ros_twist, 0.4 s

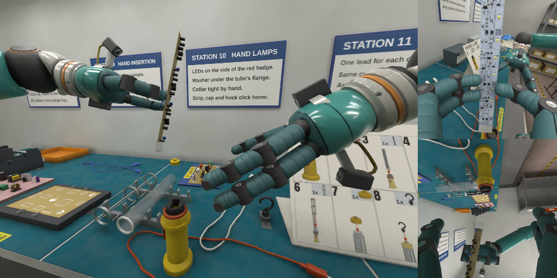R 399 -37 209, 26 83 -50, -95 30 0, 126, tips 0 -75 145, 12 74 147, -12 74 147. L 483 70 299, -1 -98 -21, -99 -3 16, 17, tips 0 18 130, 12 -16 131, -12 -16 131. Base. Camera 201 -1 283, 98 -1 -20, -1 -100 0

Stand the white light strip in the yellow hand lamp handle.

right_twist: {linear: {x: 0.000, y: 0.000, z: 0.000}, angular: {x: 0.00, y: 0.00, z: 0.00}}
right_gripper: {position: 0.126}
right_thumb: {thumb_x: 0.000, thumb_y: 0.000, thumb_z: 0.000}
right_index: {index_x: 0.000, index_y: 0.000, index_z: 0.000}
right_middle: {middle_x: 0.000, middle_y: 0.000, middle_z: 0.000}
left_twist: {linear: {x: -0.089, y: -0.021, z: -0.109}, angular: {x: -0.47, y: -0.34, z: -0.09}}
left_gripper: {position: 0.002}
left_thumb: {thumb_x: 0.000, thumb_y: 0.000, thumb_z: 0.000}
left_index: {index_x: 0.000, index_y: 0.000, index_z: 0.000}
left_middle: {middle_x: 0.000, middle_y: 0.000, middle_z: 0.000}
cmd_vel: {linear: {x: 0.000, y: 0.000}, angular: {z: 0.000}}
